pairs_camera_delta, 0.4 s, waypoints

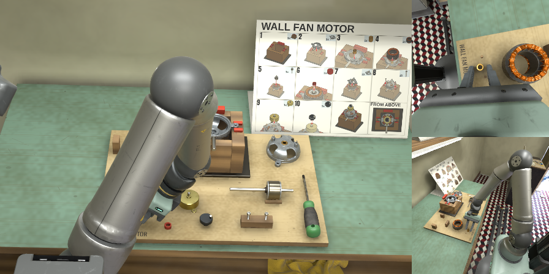R -154 180 1548, -57 59 57, 8 -65 76, 29. Base. Camera 1191, 4 -75 -65

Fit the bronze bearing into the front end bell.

position x=-7 y=-3 z=-3 rotation rx=-1.9 ry=+15.1 rz=-18.1 | base forward=+0 left=+0 turn_left=+0.0
